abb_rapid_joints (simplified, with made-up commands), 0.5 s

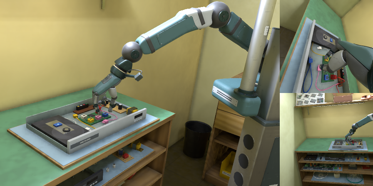R joints -91 53 68 27 -6, 32 705 79, 7 -10 -99, -11 99 -11, 14, tips 15 27 124, 16 67 126, 6 44 74. Torso joints 618. Base. Camera -882 891 490, 89 -31 -33, -29 -95 10
MoveAbsJ [-91.4,53.3,68.5,27.4,-6.2], v10, fine, tool0;
g_MoveTo 13.9;
Set_thumb [15.3,26.6,124.0];
Set_index [15.5,67.1,125.8];
Set_middle [6.1,44.0,74.0];
Set_torso [617.8];
Set_base [0.0,0.0,0.0];

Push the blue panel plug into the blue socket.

MoveAbsJ [-93.5,53.4,71.2,24.0,-16.5], v60, fine, tool0;
g_MoveTo 14.0;
Set_thumb [15.4,26.4,124.0];
Set_index [15.4,67.0,125.3];
Set_middle [6.0,44.1,74.2];
